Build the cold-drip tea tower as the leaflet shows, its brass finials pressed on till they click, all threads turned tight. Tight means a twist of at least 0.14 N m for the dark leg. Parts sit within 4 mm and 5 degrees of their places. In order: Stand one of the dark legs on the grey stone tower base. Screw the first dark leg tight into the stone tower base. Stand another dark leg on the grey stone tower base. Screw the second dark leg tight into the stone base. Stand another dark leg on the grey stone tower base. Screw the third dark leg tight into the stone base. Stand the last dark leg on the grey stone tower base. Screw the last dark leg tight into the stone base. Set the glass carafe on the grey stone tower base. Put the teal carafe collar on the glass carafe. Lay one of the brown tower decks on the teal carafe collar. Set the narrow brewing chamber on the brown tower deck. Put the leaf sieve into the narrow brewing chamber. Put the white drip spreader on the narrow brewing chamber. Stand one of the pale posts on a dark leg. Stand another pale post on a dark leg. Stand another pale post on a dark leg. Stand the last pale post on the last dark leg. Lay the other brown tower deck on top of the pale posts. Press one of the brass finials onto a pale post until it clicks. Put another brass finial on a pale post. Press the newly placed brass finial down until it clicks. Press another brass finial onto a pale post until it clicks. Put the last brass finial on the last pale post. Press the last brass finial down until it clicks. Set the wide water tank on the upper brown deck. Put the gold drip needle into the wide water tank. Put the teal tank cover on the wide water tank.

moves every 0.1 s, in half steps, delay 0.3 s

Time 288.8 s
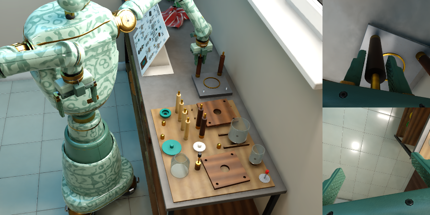C545 R436709461500600499579501562110e365668459 L560798644501600500586499550034e514688654

L498498500498388500500
L498498500498388500500
L500498502500390500500
L500500500500390500500
L500500500498390500500
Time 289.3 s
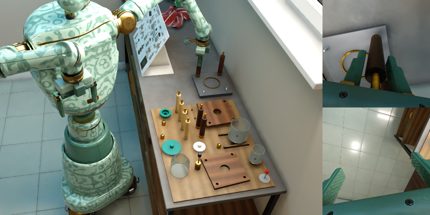C545 R436709461500600499579501562110e365668459 L560798644501600499514500599034e516686651

L498498500498388500500e507496489
L500498500498388500500e500500500
L498500500498388500500e498500502
L500500500498388500500e500500500
L500500500498390500500e500500500
